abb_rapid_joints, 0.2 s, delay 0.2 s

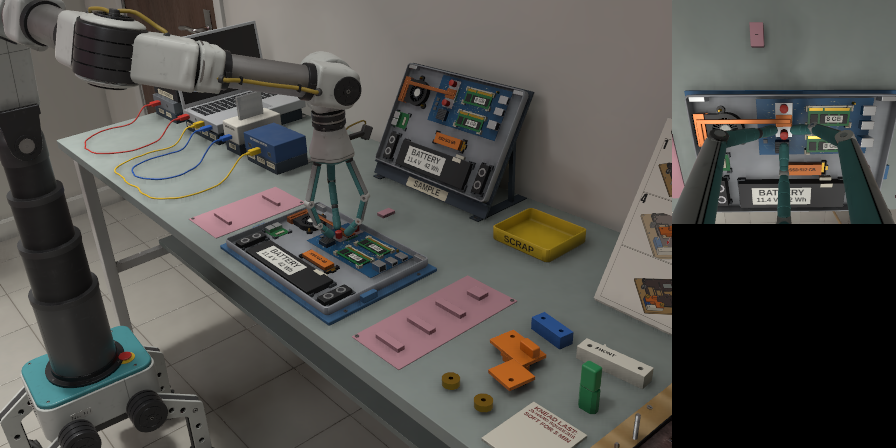R joints 54 87 -72 75 -88 72 -75, 409 -632 39, -1 -1 -100, -45 -89 1, 23, tips 0 -18 199, 16 9 199, -15 9 199. Torso joints 428. Base. Camera -231 -1670 680, 46 76 -46, 83 -56 -8
MoveAbsJ [54.5,86.6,-72.0,75.1,-88.3,72.3,-74.9], vmax, fine, tool0;
g_MoveTo 22.7;
Set_thumb [0.0,-17.8,199.1];
Set_index [15.6,8.7,199.3];
Set_middle [-15.2,8.9,199.1];
Set_torso [427.6];
Set_base [0.0,0.0,0.0];

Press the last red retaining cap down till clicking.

MoveAbsJ [55.3,86.9,-71.1,75.0,-88.0,74.3,-75.0], vmax, fine, tool0;
g_MoveTo 14.6;
Set_thumb [0.0,-15.1,199.5];
Set_index [11.7,7.0,199.2];
Set_middle [-11.7,7.3,199.1];
Set_base [-0.1,0.1,0.0];
